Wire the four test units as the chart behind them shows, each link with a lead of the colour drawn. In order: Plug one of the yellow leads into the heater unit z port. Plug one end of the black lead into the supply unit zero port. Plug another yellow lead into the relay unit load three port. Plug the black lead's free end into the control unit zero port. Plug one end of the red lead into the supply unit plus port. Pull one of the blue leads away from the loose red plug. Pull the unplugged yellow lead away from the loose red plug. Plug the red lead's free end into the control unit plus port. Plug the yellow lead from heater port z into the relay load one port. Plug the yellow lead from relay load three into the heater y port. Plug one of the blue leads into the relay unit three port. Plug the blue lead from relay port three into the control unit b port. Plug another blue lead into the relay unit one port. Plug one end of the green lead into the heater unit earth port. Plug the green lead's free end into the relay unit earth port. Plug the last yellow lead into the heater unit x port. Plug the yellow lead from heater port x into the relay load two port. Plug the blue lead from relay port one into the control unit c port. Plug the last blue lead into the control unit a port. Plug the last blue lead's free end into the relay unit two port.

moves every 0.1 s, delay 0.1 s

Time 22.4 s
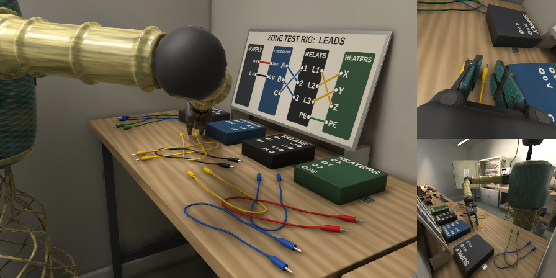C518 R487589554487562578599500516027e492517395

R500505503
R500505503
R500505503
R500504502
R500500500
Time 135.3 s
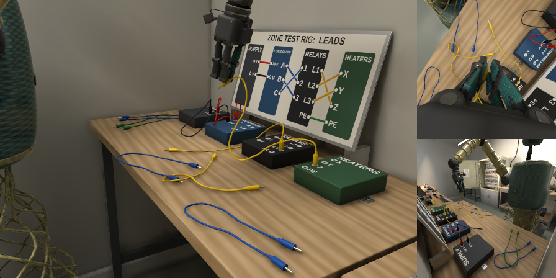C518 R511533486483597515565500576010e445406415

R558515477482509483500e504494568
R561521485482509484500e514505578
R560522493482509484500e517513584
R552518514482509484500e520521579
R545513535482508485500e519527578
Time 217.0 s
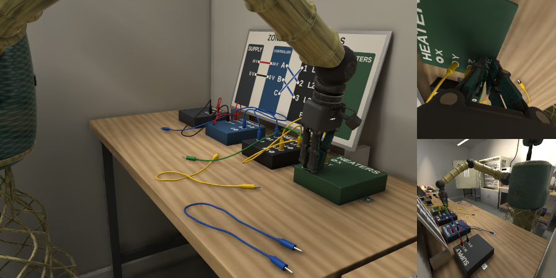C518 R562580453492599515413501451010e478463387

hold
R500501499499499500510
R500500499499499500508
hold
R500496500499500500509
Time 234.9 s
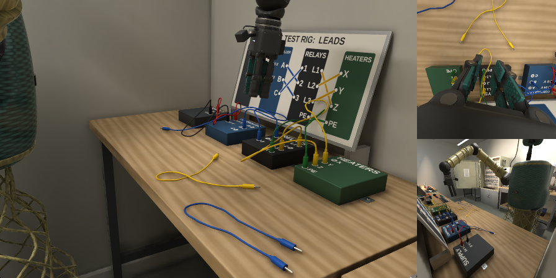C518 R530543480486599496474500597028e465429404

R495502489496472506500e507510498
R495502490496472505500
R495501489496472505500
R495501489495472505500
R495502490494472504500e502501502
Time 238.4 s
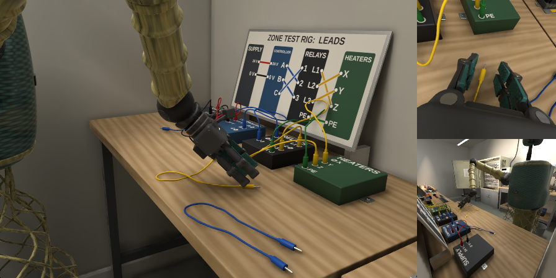C518 R521586451572570495494500400044e466459370

hold
R499502503500503499500
R499504505501505499484
R500507503
R502507500500501500500
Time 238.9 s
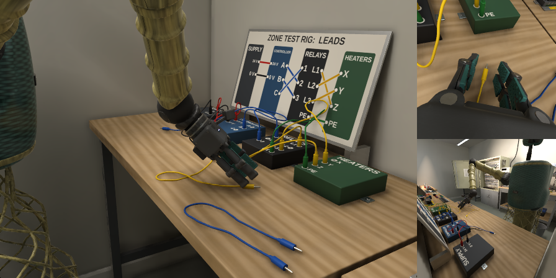C518 R521587452572569493489501401036e469460373

R502508498
R502507499
R502506500
R501504500
R501504500500500500491
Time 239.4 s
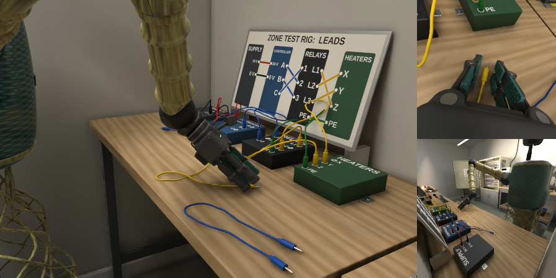C518 R522591452572569492489500401028e471462374

R502505499
hold
R502505499500500501497
hold
hold
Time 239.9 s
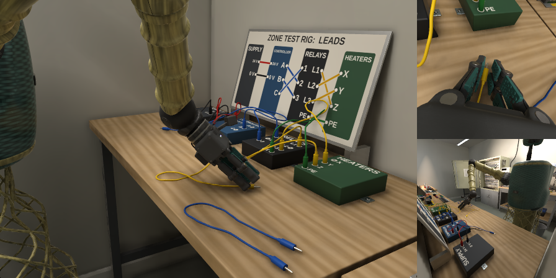C518 R522591451572569492489500401017e471462375

R501504500500500500491
R501504500500500500491
R501504500500500500494
R501504500500500500494
R501504500500500500495
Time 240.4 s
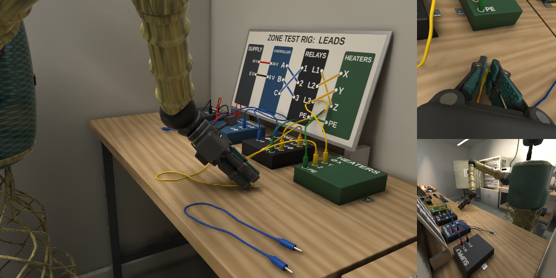C518 R522591452572569492489500401010e471462375

hold
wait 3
R501492499e494497494
R501478499501501501500e486491487
R500461500501502503500e476491474
R499449501500502504500e472483475
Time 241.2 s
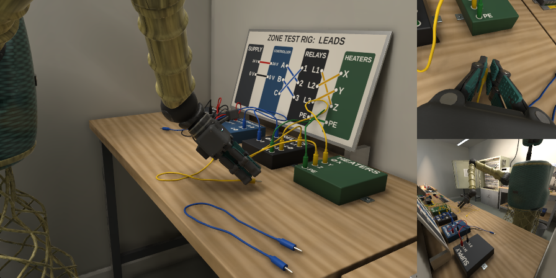C518 R523585451571570492488501401010e468461372

R501442503501504506500e471468488
R505440505501505509500e473460499
R510446509502508513500e482475500
R515454513503511516500e496498497
R521463515505512520500e507504506
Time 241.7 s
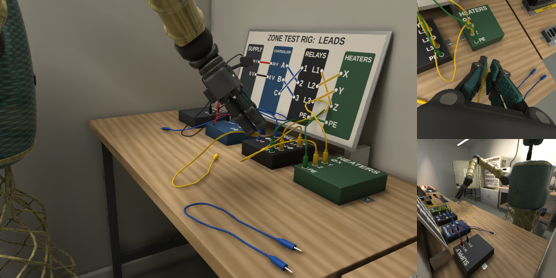C518 R526555454557581487478501403010e454448364

R526470517507513522500e513496518
R530478519509514522500e519495526
R534487517510514522500e522496531
R538495512511514521500
R541499510513515520500
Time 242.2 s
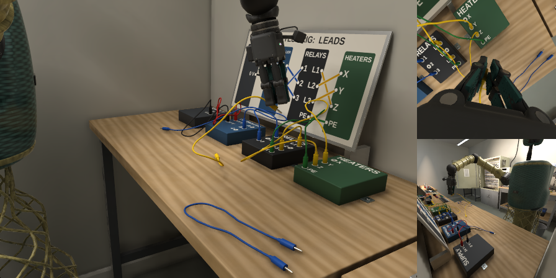C518 R542543462517598491453500412010e462447374

R540501509514515520500
R539501508515514519500
R538501508515514518500e527532518
R538502508516515517500
R538505507518515516500
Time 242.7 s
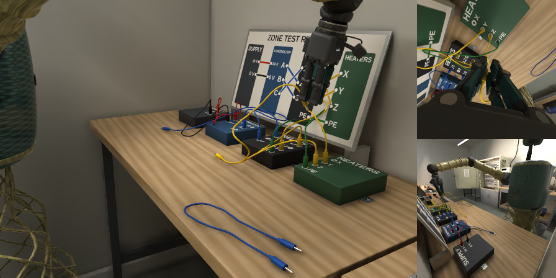C518 R564544466482597517431500428010e477459387

R537507506519515515500
R534517503518514513500
R530531500517513511500
R522541498513510508500
R511542496508506504500
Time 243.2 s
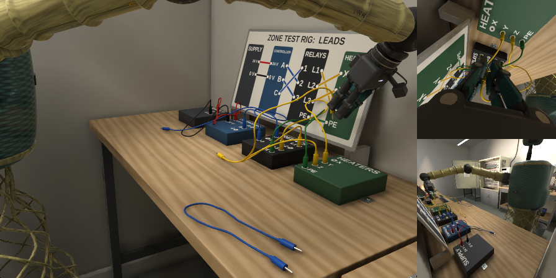C518 R582554467468579553415500448010e489480397

R503533496503503501500
R499521497501502500500
R499516500
R499517500500500500500
R500516500
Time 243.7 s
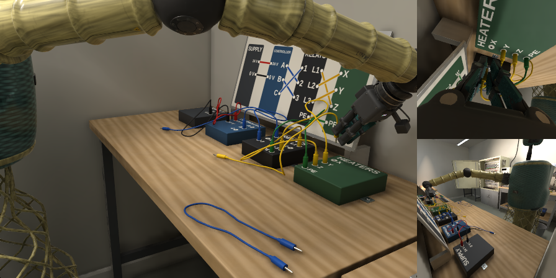C518 R584569466468575558413501451010e492491398

R500511500
R499506501
R499503501
R499501501
hold
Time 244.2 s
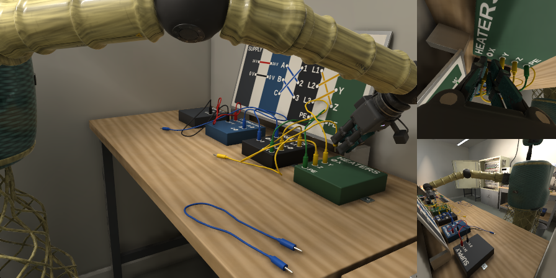C518 R584574466468575558413501451010e493494399

hold
hold
hold
hold
hold
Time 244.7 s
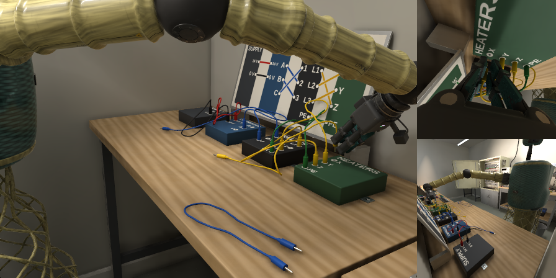C518 R584574466468575558413501451010e492494399

R499499501
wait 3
R499504500
R499509499500500501500
R499511499
R499509500
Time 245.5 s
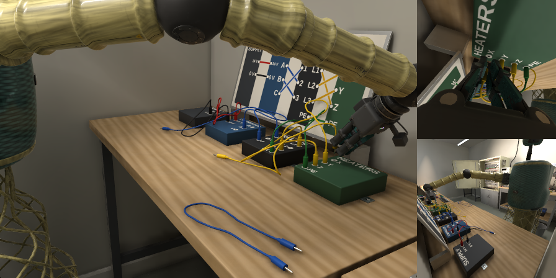C518 R584576465468574558413500451010e493495399

R499507501
R499505501
R499504501
R499503500
hold
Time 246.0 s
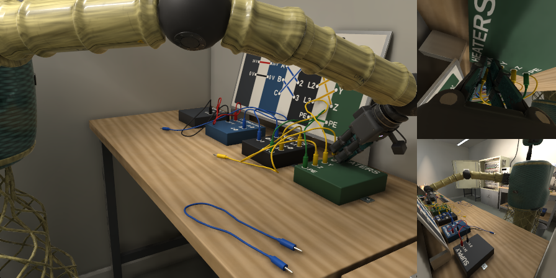C518 R584580465467574558413500451010e493497400

hold
R499499500499499500500
hold
hold
R500500500495500497500
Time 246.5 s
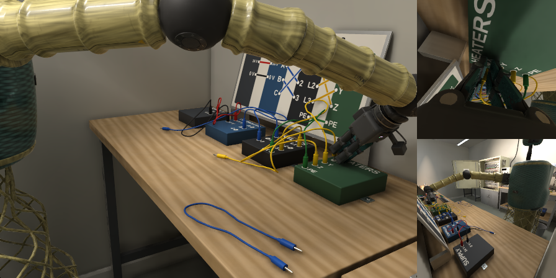C518 R584580465467575558413500451010e493497400

R500500500489500494500e497483499
R500500500483500491500
R500500500481500490500
R500500500480500489500
R499500500480500489500
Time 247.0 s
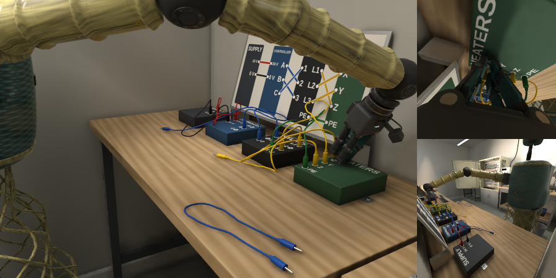C518 R584580465476588541413500451011e492487401

R499500501481500490500e496470513
R499501501484500491500
R499505500491500495500
R500510500
R500513500
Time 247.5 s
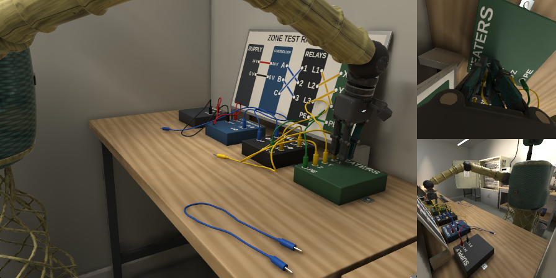C518 R584579466493599515413501451010e490473406

R500514500
R500514500498500500500
hold
R499506500
R499503500
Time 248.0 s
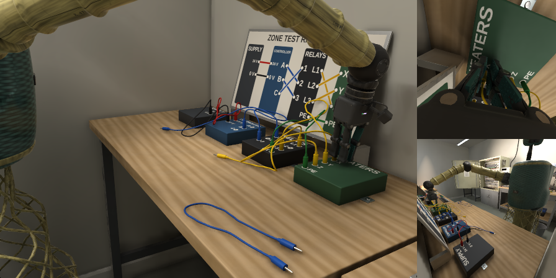C518 R584580465492599515413500451010e491474407

R499502501
hold
R499502501
hold
R499502501499500500510
R499501501499500500508
